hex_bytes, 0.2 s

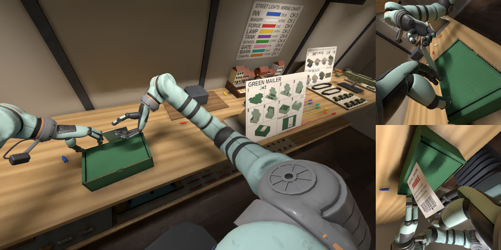R -202 328 296, -93 6 -36, 27 77 -58, 14, tips 13 26 104, 18 52 105, 3 53 105. L -298 399 269, 6 100 7, -79 9 -61, 38, tips 12 -14 104, 18 -64 105, 4 -65 105. Base. Head -35 39. Camera 1365, 6 71 70, 100 -8 0

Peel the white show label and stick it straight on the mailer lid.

800800800800800800D5F8008008007F37FF80080080080080080080080080080087C800800800800800800800800800800800800800800
